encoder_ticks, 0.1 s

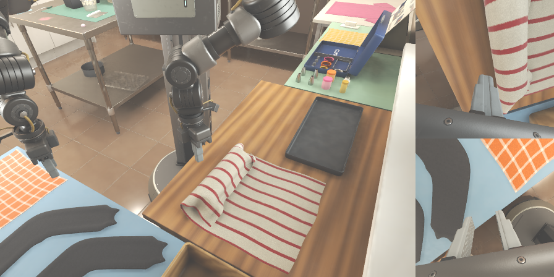R joints 94 20 -123 71 -60 13 16, 617 -246 931, 0 0 -100, -79 -62 0, 34. L joints 92 15 -120 99 -65 -10 122, 512 155 906, 11 9 -99, 77 62 15, 0. Torso joints 824. Base. Camera 1085 276 1482, -75 -12 -65, -12 99 -4
3119,2270,644,2855,1360,2201,2226,34,3090,2214,684,3171,1307,1936,3437,0,824,0,0,2048

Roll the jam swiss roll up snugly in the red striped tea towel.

3119,2266,644,2854,1359,2202,2228,34,3090,2218,683,3173,1309,1935,3435,0,824,0,0,2030
